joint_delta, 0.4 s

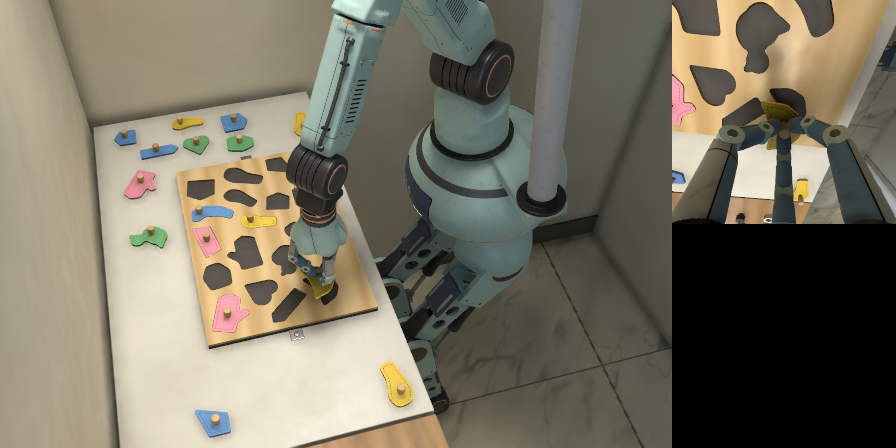R joints -33 22 122 -9 30 -118, 324 222 69, 0 0 -100, -93 37 0, 8, tips 0 -12 146, 12 7 146, -9 5 146. Torso joints 268. Base. Camera 516 1021 1103, -18 -65 -74, -96 27 0

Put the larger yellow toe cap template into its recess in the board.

R512521530486453389492t500509495i488493493m512493493 B500500500
